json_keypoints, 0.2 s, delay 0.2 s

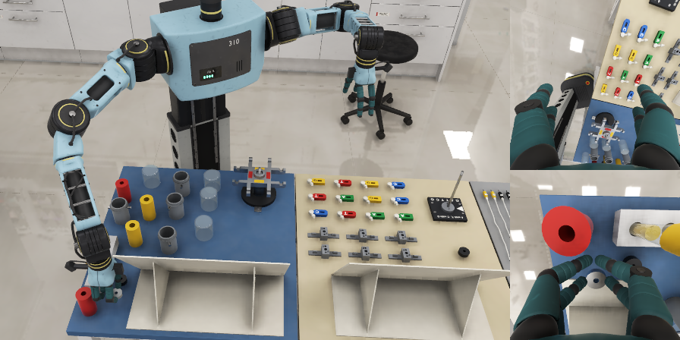R 464 -508 56, 0 -1 -100, -88 48 -1, 2, tips 19 -11 128, 19 8 127, -19 22 131, -19 -19 130. L 303 388 306, 0 0 -100, 96 -26 0, 112, tips 19 66 131, 19 -66 131, -19 -66 131, -19 66 131. Base. Camera 1309 -533 1226, -64 35 -68, 47 89 2
{"right": {"points": [463.7, -506.7, 176.1, 474.1, -512.9, 56.2, 454.4, -502.2, 56.0], "thumb": [18.6, -10.8, 127.9], "index": [18.6, 7.8, 127.1], "middle": [-18.6, 22.2, 130.6], "ring": [-18.6, -19.5, 130.4]}, "left": {"points": [303.6, 388.4, 425.6, 366.7, 371.0, 305.4, 239.7, 405.9, 305.8], "thumb": [18.6, 66.1, 131.0], "index": [18.6, -66.1, 131.0], "middle": [-18.6, -66.1, 131.0], "ring": [-18.6, 66.1, 131.0]}, "base": [0.0, 0.0, 0.000]}

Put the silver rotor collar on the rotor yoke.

{"right": {"points": [462.2, -505.8, 307.1, 472.9, -509.7, 187.1, 452.1, -503.2, 187.0], "thumb": [18.6, -10.7, 127.9], "index": [18.6, 7.0, 126.7], "middle": [-18.6, 9.3, 126.9], "ring": [-18.6, -7.3, 126.2]}, "left": {"points": [303.0, 388.9, 425.6, 366.0, 371.4, 305.4, 239.0, 406.3, 305.9]}, "base": [0.0, 0.1, 0.000]}
